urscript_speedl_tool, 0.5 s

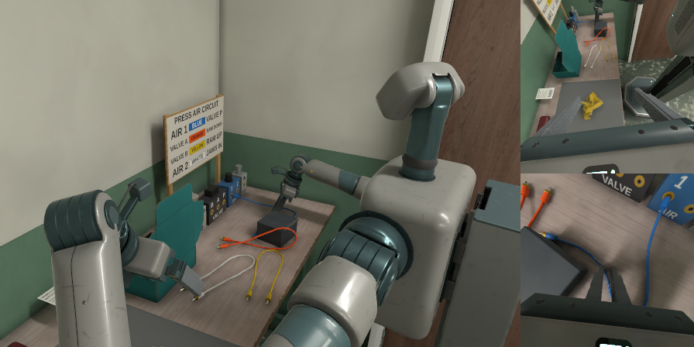R 91 831 1515, -37 93 2, 5 0 100, 16. L -150 463 605, 20 77 61, 95 0 -31, 128. Base. Camera 1649, 2 39 92, 100 -5 0

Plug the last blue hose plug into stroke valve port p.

speedl(in_tool([0.021, -0.009, 0.010, 0.07, 0.02, -0.18]), a=5) # right
rq_move(224) # right
speedl(in_tool([0.000, 0.000, 0.000, 0.00, 0.00, 0.00]), a=5) # left
rq_move(0) # left
set_base([0.000, 0.000, 0.000])
